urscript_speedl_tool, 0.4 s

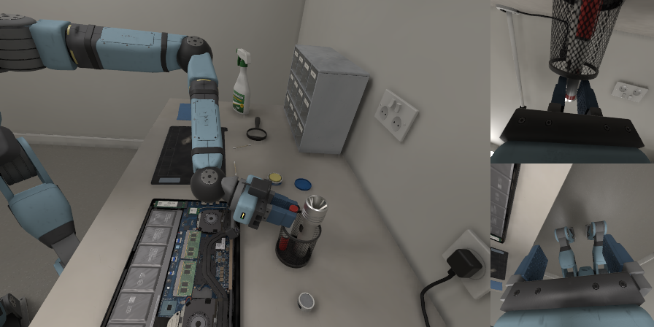R -396 241 124, 0 100 0, -69 0 -72, 94. L 116 365 331, 96 18 -23, 24 0 97, 21. Camera 487, 5 60 80, 100 -8 0

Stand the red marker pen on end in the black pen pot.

speedl(in_tool([0.000, 0.000, 0.000, 0.00, 0.00, 0.00]), a=5) # right
rq_move(0) # right
speedl(in_tool([0.003, 0.000, 0.001, 0.00, 0.00, 0.00]), a=5) # left
rq_move(153) # left
